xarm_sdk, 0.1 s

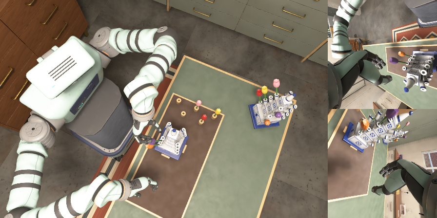R 551 -192 204, 36 -20 -91, 50 87 0, 41, tips 12 12 105, 18 66 106, 3 66 105. L 484 -20 325, 59 14 -79, 34 85 40, 32, tips 13 -17 104, 18 -62 106, 3 -62 105. Base. Camera 590 -129 1102, -15 25 -96, 86 52 0
right.set_servo_cartesian([551.3, -192.2, 204.3, 179.8, 24.5, 150.0])
right.set_gripper_position(432)
right.move_thumb(12.4, 12.4, 104.7)
right.move_index(17.7, 65.9, 105.8)
right.move_middle(3.1, 66.1, 105.5)
left.set_servo_cartesian([483.7, -20.4, 325.5, 153.3, 27.5, 145.4])
left.set_gripper_position(339)
left.move_thumb(13.1, -17.4, 104.3)
left.move_index(17.5, -62.2, 105.5)
left.move_middle(3.3, -62.1, 105.3)
base.move(0.0, 0.0, 0.0)

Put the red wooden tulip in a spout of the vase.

right.set_servo_cartesian([552.4, -190.7, 204.0, 179.9, 24.5, 150.1])
right.set_gripper_position(434)
right.move_thumb(12.5, 11.9, 104.7)
right.move_index(17.7, 66.0, 105.8)
right.move_middle(3.2, 66.2, 105.4)
left.set_servo_cartesian([509.0, 24.2, 339.9, 159.1, 27.7, 149.6])
left.set_gripper_position(343)
left.move_thumb(13.2, -17.1, 104.4)
left.move_index(17.5, -62.5, 105.5)
left.move_middle(3.4, -62.1, 105.2)
base.move(0.0, 0.1, 0.0)
